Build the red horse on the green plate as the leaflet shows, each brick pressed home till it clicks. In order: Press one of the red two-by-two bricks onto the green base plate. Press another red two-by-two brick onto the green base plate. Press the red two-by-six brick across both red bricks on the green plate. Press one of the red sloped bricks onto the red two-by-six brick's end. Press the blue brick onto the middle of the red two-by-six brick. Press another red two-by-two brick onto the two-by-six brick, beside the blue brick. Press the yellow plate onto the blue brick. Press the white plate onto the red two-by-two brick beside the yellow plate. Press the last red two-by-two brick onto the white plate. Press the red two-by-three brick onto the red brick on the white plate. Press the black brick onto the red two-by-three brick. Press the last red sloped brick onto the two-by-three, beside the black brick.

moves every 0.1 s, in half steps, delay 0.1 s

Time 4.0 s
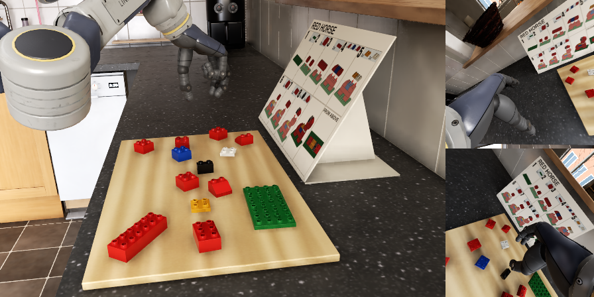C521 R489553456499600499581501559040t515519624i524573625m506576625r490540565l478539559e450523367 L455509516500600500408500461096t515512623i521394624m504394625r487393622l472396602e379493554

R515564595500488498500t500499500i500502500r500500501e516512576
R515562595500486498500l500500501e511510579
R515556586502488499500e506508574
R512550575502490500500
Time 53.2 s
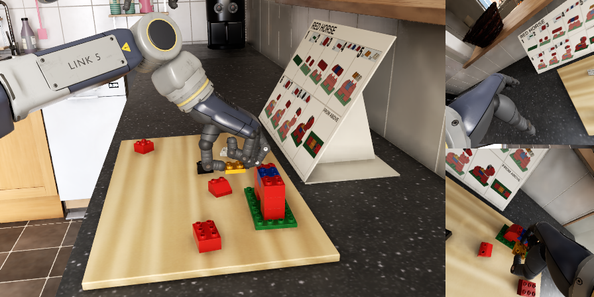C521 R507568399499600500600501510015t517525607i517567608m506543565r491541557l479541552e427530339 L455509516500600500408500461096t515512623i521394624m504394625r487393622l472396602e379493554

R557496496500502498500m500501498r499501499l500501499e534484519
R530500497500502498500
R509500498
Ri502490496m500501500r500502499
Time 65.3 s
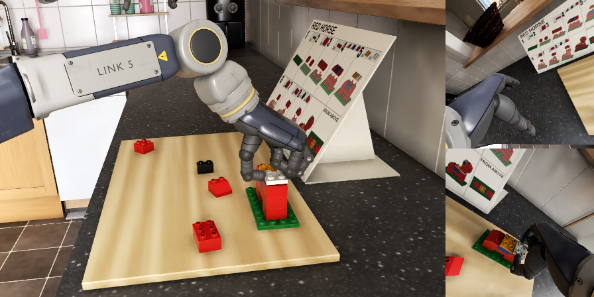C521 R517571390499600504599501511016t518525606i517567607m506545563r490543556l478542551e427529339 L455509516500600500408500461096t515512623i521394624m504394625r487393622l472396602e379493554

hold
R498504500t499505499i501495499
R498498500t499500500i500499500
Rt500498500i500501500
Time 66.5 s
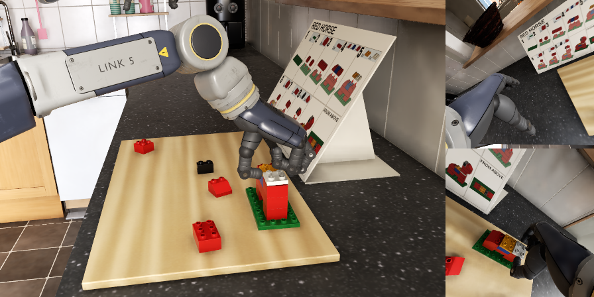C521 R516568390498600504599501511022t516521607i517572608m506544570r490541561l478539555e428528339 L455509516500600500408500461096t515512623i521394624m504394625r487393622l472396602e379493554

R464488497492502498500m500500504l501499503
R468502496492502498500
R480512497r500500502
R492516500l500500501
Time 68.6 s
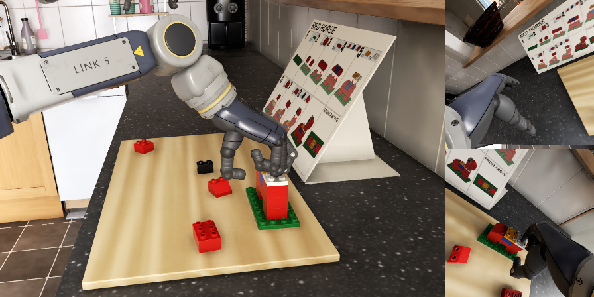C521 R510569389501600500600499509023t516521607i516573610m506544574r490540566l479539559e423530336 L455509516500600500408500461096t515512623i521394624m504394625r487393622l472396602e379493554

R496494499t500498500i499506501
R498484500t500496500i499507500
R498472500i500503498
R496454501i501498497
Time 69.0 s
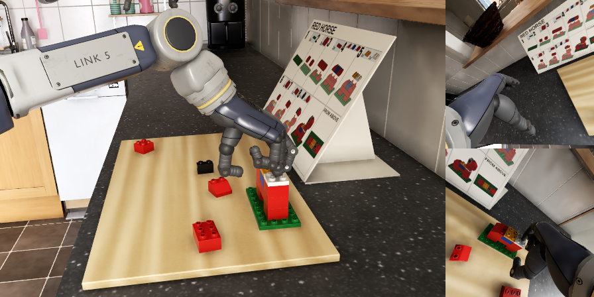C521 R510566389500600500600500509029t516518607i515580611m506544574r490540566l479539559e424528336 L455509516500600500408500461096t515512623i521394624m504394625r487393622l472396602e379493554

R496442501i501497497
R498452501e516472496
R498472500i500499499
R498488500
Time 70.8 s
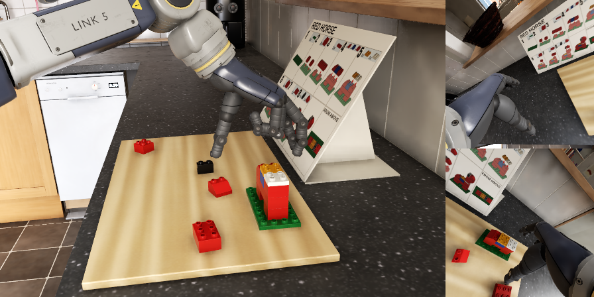C521 R509556389500600500600500509096t515489623i524603625m506604626r490540566l479539559e427523335 L455509516500600500408500461096t515512623i521394624m504394625r487393622l472396602e379493554

R476506529500492500500t500515501i500486501m500489500
R458510553500484500500t500512500i500488500m500489500
R442514576500478500500t500511500i500488500m500488500e502514509
R432518590500474500500t500513500i500489500m500488500e507514514
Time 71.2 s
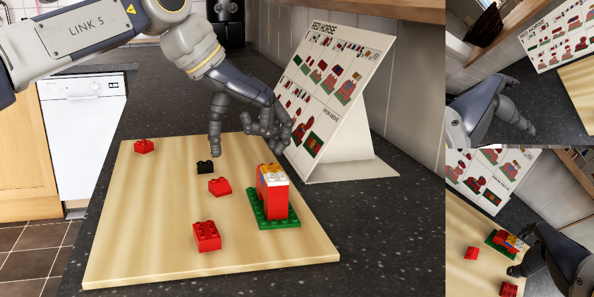C521 R503558398500600500598500518069t515505624i524587626m506591626r490540566l479539559e426525336 L455509516500600500408500461096t515512623i521394624m504394625r487393622l472396602e379493554

R428520597500472500500t500512500i500494500m500488500e512518519
R426520597500472500500t500503500i500495500m500495500e516518525
R426520597500470500500t500502500i500496500m500494500e521516530
R427520595500470500500t500499500i500499500m500499500e524516535
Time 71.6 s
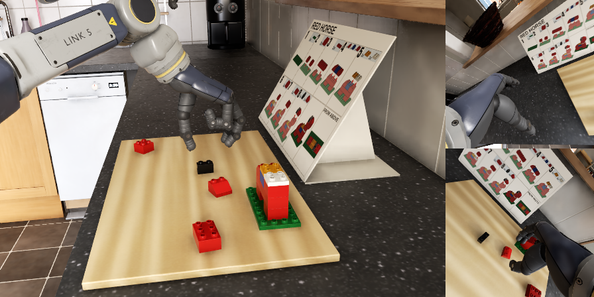C521 R487562419500600500592500539048t515515625i524577626m506579626r490540566l479539559e429529341 L455509516500600500408500461096t515512623i521394624m504394625r487393622l472396602e379493554

R427520595500472500500t500505499i500498499m500496499r500500499e527516540
R427520595502472500500t500503500i500499500m500499500r500499500e531514547
R426520597502472500500t500504500i500497500m500497500r500500499e534514554
R427520595500472500500t500509499i500495500m500495499r500500498l500500498e534514562
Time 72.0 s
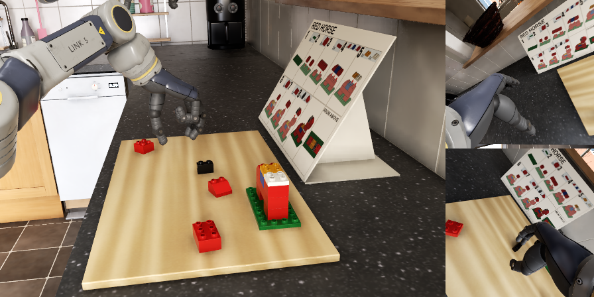C521 R471567441500600500581500558042t515518624i524575625m506575625r490540566l479539559e436533351 L455509516500600500408500461096t515512623i521394624m504394625r487393622l472396602e379493554

R429520593500472500500t500499500i500501500m500501500r500500501l500500501e533514566
R432518588500474500500t500497500m500502500r500500501l500500501e529512567
R439514578502478500500e524508562
R458510553502484500500
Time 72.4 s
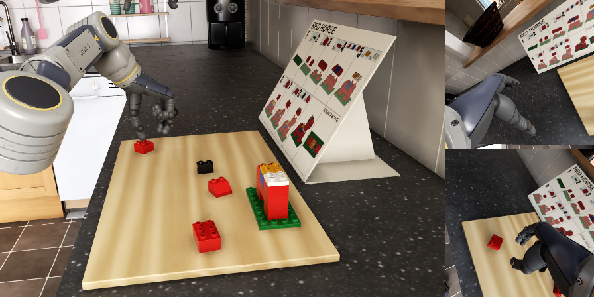C521 R455572463500600499566501575041t515519624i524575625m506575625r490540566l478539560e443535366 L455509516500600500408500461096t515512623i521394624m504394625r487393622l472396602e379493554

R477506527500490500500
R489502510
hold
R500498498
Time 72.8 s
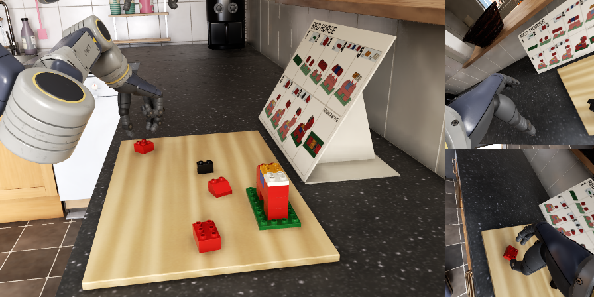C521 R452573467500600499563501578042t515518624i524575625m506575625r490540566l478539560e444535370 L455509516500600500408500461096t515512623i521394624m504394625r487393622l472396602e379493554

hold
hold
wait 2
R501500496
hold
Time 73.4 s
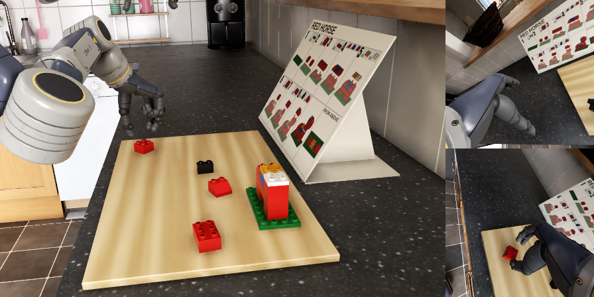C521 R452573467500600499563501578042t515518624i524575625m506575625r490540566l478539560e444535369 L455509516500600500408500461096t515512623i521394624m504394625r487393622l472396602e379493554

hold
hold
R498510500
R498522500
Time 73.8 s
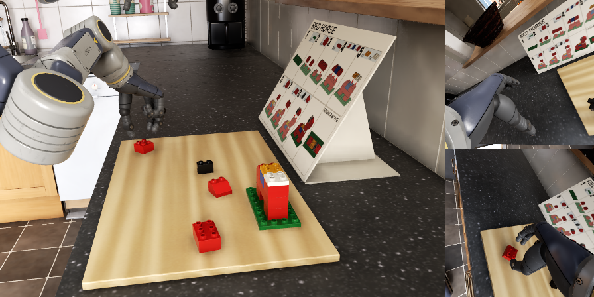C521 R452574467500600499563501578042t515518624i524575625m506575625r490540566l478539560e443536369 L455509516500600500408500461096t515512623i521394624m504394625r487393622l472396602e379493554

R499530498
R499532498502500499500t500504500i500496500m500496500
R498524500t500505500i500495500m500495500
R498514500t500505500i500495500m500495500
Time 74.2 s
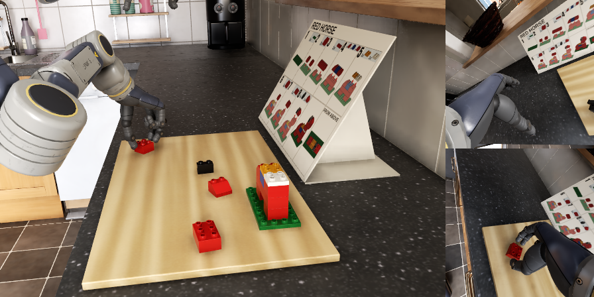C521 R452580467500600500563500578036t515521624i524572625m506572625r490540566l478539560e440539368 L455509516500600500408500461096t515512623i521394624m504394625r487393622l472396602e379493554

R498506500t500504500i500495500m500495500
Rt500504500i500495500m500495500
Rt499500500i500495500m500495500
R499498498t500505499i500498499m500498499
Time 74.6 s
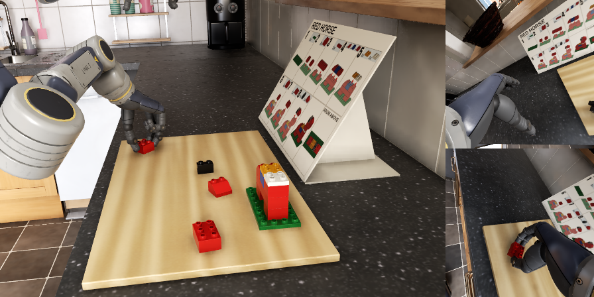C521 R452581467500600500563500578029t515523625i524567626m506567626r490540566l478539560e440539368 L455509516500600500408500461096t515512623i521394624m504394625r487393622l472396602e379493554

R501486496t501519495i499493498m500493497r500500498l501500498
R507474489500502500500t503532489i498488496m499488494r500500497
R522470469500508500500t504533487i498485495m499485493r500500497l501500497e505480479
R543472445500516500500i498483495m499484494r500500497e498478458
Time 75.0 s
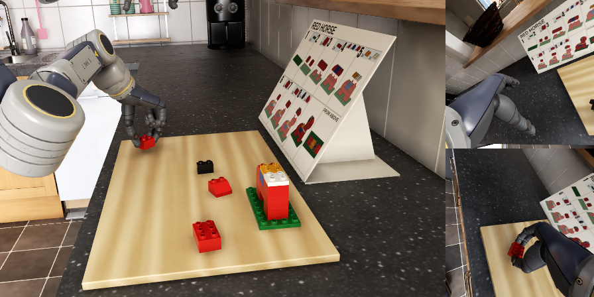C521 R455577464500600500565500576026t515526624i523567625m506567625r490540563l479539557e441537365 L455509517500600500408500461096t515512623i521394624m504394625r487393622l472396602e379493554

R558474426500522500500t503532488r500500497l500500498
R569474414500524500500r500500497l500500498
R574476411500526500500t503531488m500483493r500500497l500500498
R574476411500526500500e478480449
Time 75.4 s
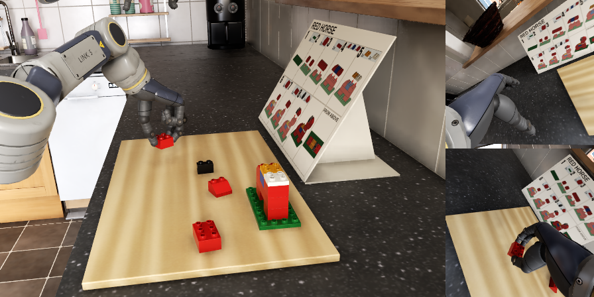C521 R470571446500600501578499563025t515526624i523567625m506567625r491540560l479539555e436534353 L455509516500600500408500461096t515512623i521394624m504394625r487393622l472396602e379493554

R572476411498526500500r500501497l500501498e481476454
R574476411498526500500e483478461
R574476411500526500500e484480467
R574476411500526500500r499501499l500501498e486482472
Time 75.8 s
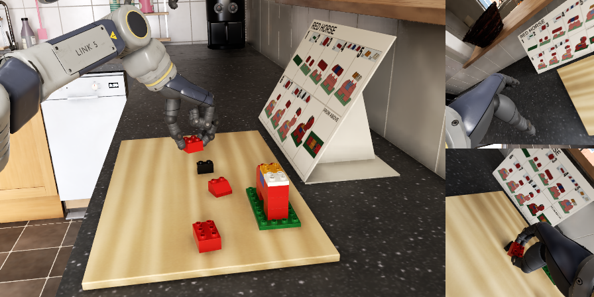C521 R487566426500600500589500546025t515526624i524567625m507567625r491541557l479540553e431529343 L455509516500600500408500461096t515512623i521394624m504394625r487393622l472396602e379493554

R572476411498526500500e491480477
R572476411498526500500e495480480
R574478411500526498500r500502499l500501499e500478485
R571482413500526498500
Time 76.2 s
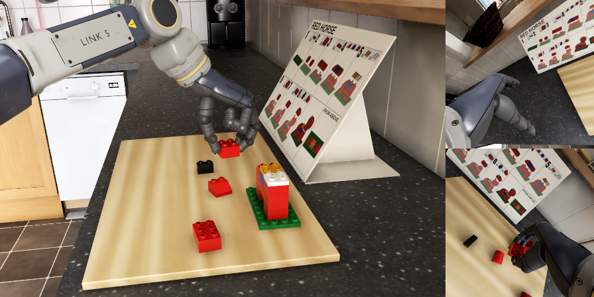C521 R504561406500600500596500527025t515526624i524567625m507567625r490542556l478541551e430525338 L455509516500600500408500461096t515512623i521394624m504394625r487393622l472396602e379493554

R566488420500524500500
R557496430500522500500
R539502452499514498500
R519504474499508498500e504492499
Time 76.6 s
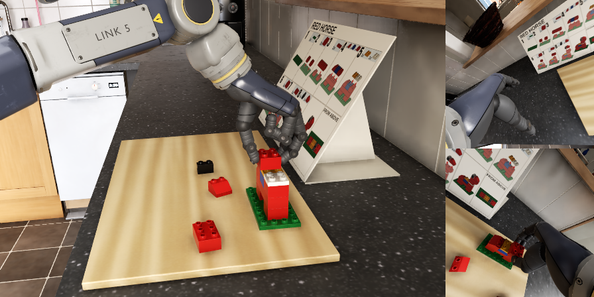C521 R517560391500600500599500512025t515526624i524567625m507567625r490543556l478542550e430523338 L455509516500600500408500461096t515512623i521394624m504394625r487393622l472396602e379493554

R506502491e504494501
hold
hold
R496498501
hold
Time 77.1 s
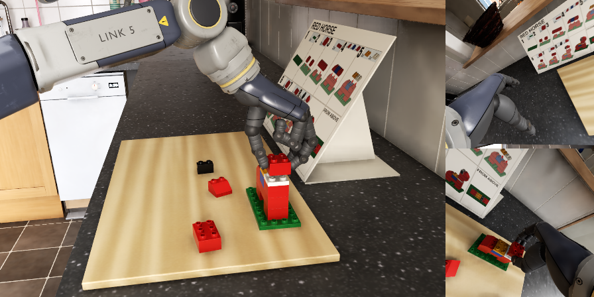C521 R518561390500600500599500510025t515526624i524567625m507567625r490543556l478542550e430522338 L455509516500600500408500461096t515512623i521394624m504394625r487393622l472396602e379493554

hold
R496498501
R495498503
hold
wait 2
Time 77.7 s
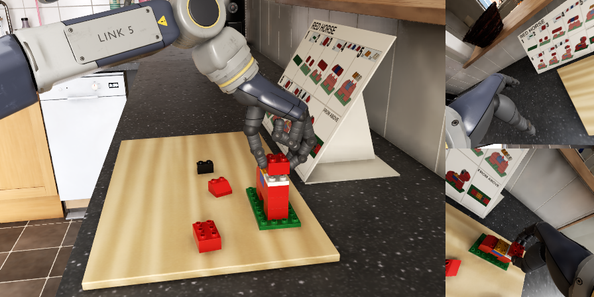C521 R517561390500600500599500510025t515526624i524567625m507567625r490543556l478542550e430523338 L455509516500600500408500461096t515512623i521394624m504394625r487393622l472396602e379493554

R496502499
R496506499502502500500
R496508499
R498506500
R498504500
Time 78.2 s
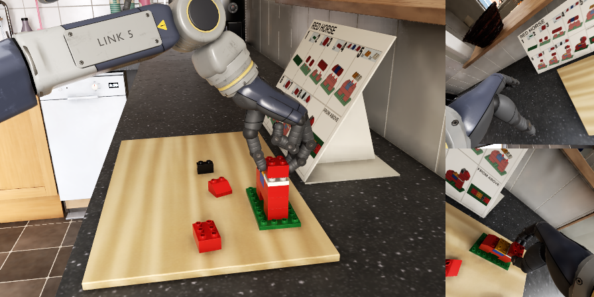C521 R517562390500600501600500510025t515526624i524567625m507567625r490543556l478542550e430524338 L455509516500600500408500461096t515512623i521394624m504394625r487393622l472396602e379493554

R498506501
R498510501
R498516501
R498522500500500500500t504532488
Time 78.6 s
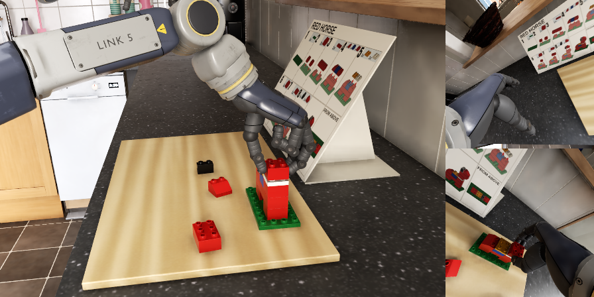C521 R517563390501600501600499509025t515526624i524567625m507567625r490543556l478542550e429524338 L455509516500600500408500461096t515512623i521394624m504394625r487393622l472396602e379493554

R498524500
R498524500
R498524500
hold
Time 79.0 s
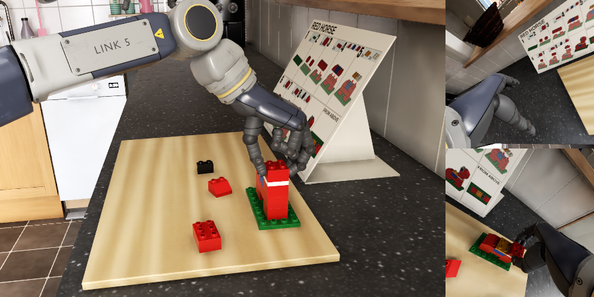C521 R517564390502600501600498509025t515526624i524566625m507566625r490543556l478542550e429525338 L455509516500600500408500461096t515512623i521394624m504394625r487393622l472396602e379493554

hold
R498510500t502525492i499488497m499488496
R498500500t501509498i500496499m500496499
R498500501t500499500i500501500m500501500
R496500501t500498500i499502500m500502500
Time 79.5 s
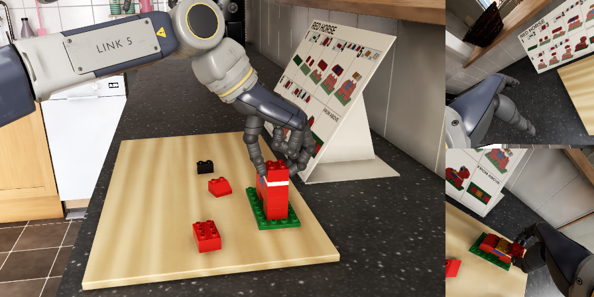C521 R517564390501600501600499509027t515524624i524566625m507567625r490543556l478542550e429525338 L455510516500600500408500461096t515512623i521394624m504394625r487393622l472396602e379493554

Rt500498500i500504500m500503500
Rt500497500i500504500m500504500
Rt500497500i500504500m500504500r500498503l500498504
Rt500498500i500502500m499502500l501497504
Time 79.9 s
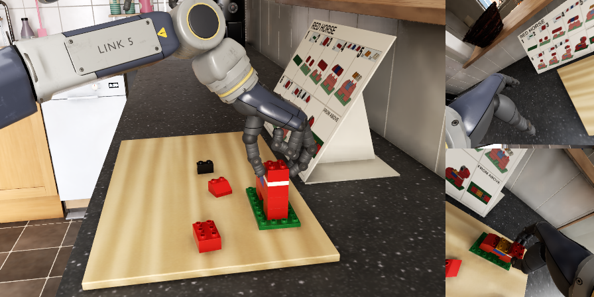C521 R517564390500600501600499509034t515521624i524571625m507571625r490543556l478542551e429525338 L455509516500600500408500461096t515512623i521394624m504394625r487393622l472396602e379493554

Rr500498507l500499504
R498494500t500498500i500503500m499503500r500500504l500500502
R496480499r500500503l500500502
R490466498r500500502e504480491
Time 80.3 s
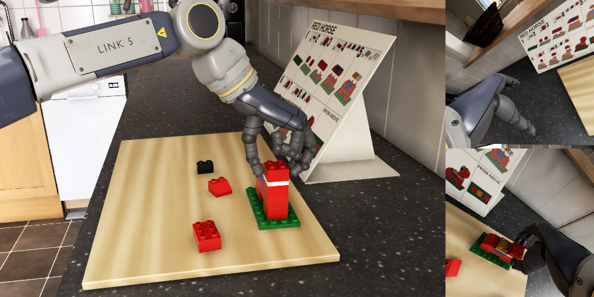C521 R517563390500600501600499509039t515519624i524574625m506574625r490541562l478540555e429524338 L455509516500600500408500461096t515512623i521394624m504394625r487393622l472396602e379493554

R468464486500496500500r500500502l501500502
R447472472498490500500r500500502
R427502463498488500500r500500502l500500502
R416536456500486502500e414532466
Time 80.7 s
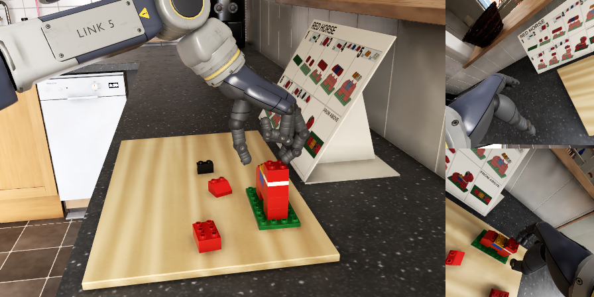C521 R509557386501600500599499514042t515519624i524575625m506575625r490541565l479540557e420525331 L455509516500600500408500461096t515512623i521394624m504394625r487393622l472396602e379493554

R418560459500486502500r500499501e405536474
R428568465500488502500l501500501e411538486
R450552477500492500500
R472528487500496500500
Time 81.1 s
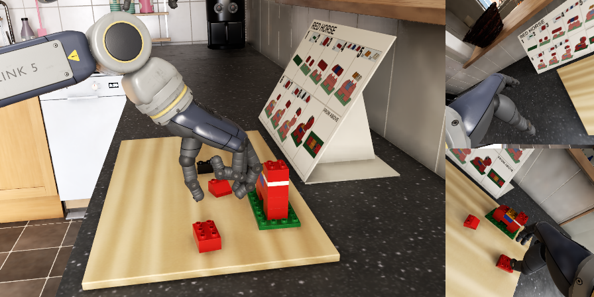C521 R492570377500600500597500523042t515519624i524575625m506575625r490540566l479540559e401532328 L455509516500600500408500461096t515512623i521394624m504394625r487393622l472396602e379493554

R487512495
Rl500499500
hold
hold
